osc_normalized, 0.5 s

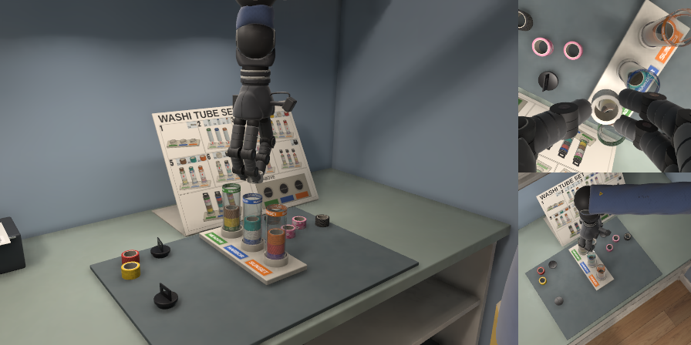R 872 -109 176, 0 0 -100, -57 82 0, 24, tips 0 -25 176, 15 23 178, -15 21 178. Base. Camera 80 304 442, 84 -45 -29, -47 -88 1

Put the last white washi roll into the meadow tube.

[0.194, 0.208, -0.056, -0.004, 0.001, 0.035, 0.89, 0.000, 0.018, -0.005, 0.000, -0.019, -0.002, 0.000, -0.012, -0.002, 0.000, 0.000, 0.000]
